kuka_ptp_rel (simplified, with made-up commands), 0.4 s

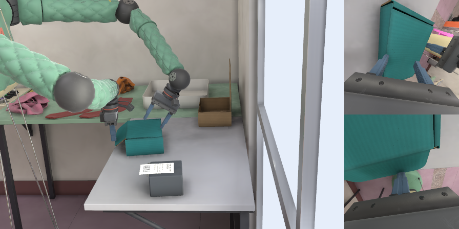R joints 70 30 -105 117 61 -77 89, 544 1 53, 1 1 -100, 7 -100 0, 0. L joints 87 23 -118 84 120 -78 -35, 712 51 102, -55 -3 -83, -83 -6 55, 69. Torso joints 802. Base. Camera 861 -1735 736, -4 95 -32, 100 2 -5

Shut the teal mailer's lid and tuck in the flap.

R: PTP_REL {A1 -0.48, A2 -0.28, A3 0.20, A4 -1.68, A5 -0.01, A6 0.53, A7 -1.24}
R: GRIP(0.2)
L: GRIP(70.2)
